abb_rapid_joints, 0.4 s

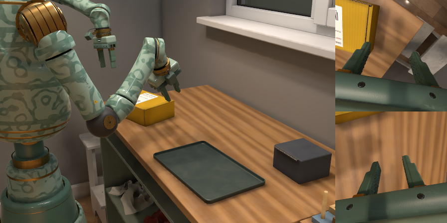R joints 22 12 -15 118 66 -123 -32, 484 -154 149, 46 26 -85, 86 11 50, 40. L joints 115 58 -126 120 -107 72 51, 401 253 179, 3 -14 -99, -23 96 -14, 70. Torso joints 382. Base. Camera -186 -1369 605, 44 83 -35, 88 -48 -3
T_ROB_R: MoveAbsJ [22.4,11.5,-14.6,118.3,65.7,-123.1,-31.8], vmax, fine, tool0;
T_ROB_R: g_MoveTo 39.7;
T_ROB_L: MoveAbsJ [115.1,58.5,-125.9,120.3,-107.0,72.0,50.7], vmax, fine, tool0;
T_ROB_L: g_MoveTo 69.9;
Set_torso [382.4];
Set_base [0.0,0.0,0.0];

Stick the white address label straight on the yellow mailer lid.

Stop;
